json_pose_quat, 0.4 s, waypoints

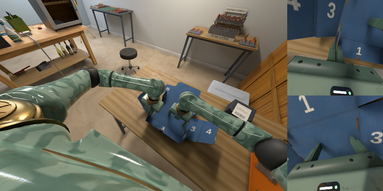R 457 -27 15, 1 0 -100, -19 -98 0, 90. L 393 131 72, -9 1 -100, -14 -99 0, 3. Base. Camera 122 36 593, 56 29 -78, 46 -89 0
{"right": {"position": [0.457, -0.027, 0.015], "rotation": [0.000, 0.995, -0.095, 0.003], "gripper": 0.090}, "left": {"position": [0.393, 0.131, 0.072], "rotation": [0.004, -0.997, 0.068, 0.045], "gripper": 0.003}, "base": [0.000, 0.000, 0.000]}

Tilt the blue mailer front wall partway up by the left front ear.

{"right": {"position": [0.455, -0.028, 0.003], "rotation": [0.003, 0.996, -0.091, 0.000]}, "left": {"position": [0.446, 0.123, 0.053], "rotation": [0.005, -0.996, 0.062, 0.067], "gripper": 0.018}}
